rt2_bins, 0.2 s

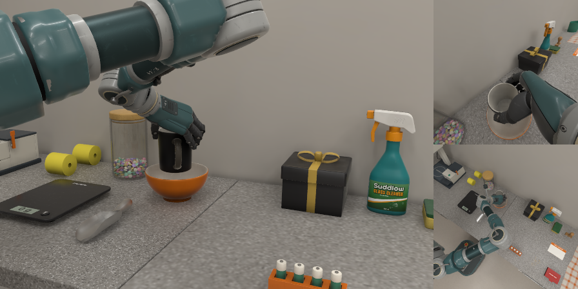R 663 -105 155, 59 34 -73, 49 -87 -2, 71, tips 15 5 125, 21 91 126, 4 92 125, -13 87 122, -27 89 109. Camera -181 -549 364, 90 36 -24, 37 -93 1

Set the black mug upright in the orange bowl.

0 130 128 109 128 132 128 105 128 128 128 128 128 128 128 128 128 128 128 128 128 128 128
